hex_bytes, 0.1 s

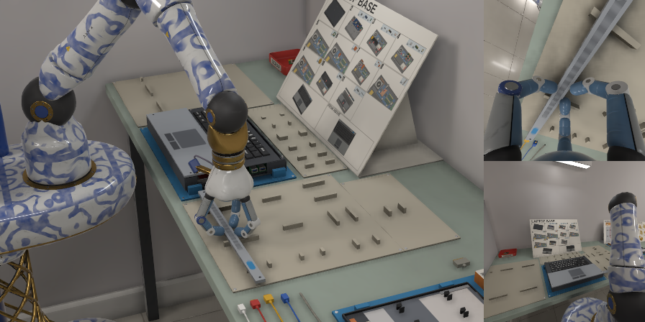R -48 834 1306, -1 100 0, 95 1 32, 22, tips 0 -20 132, 15 10 131, -16 10 131. Base. Camera 832, -1 46 89, 100 3 0

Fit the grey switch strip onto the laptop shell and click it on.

8007FF7B7800800800F3D800800800800800800800800800800800800
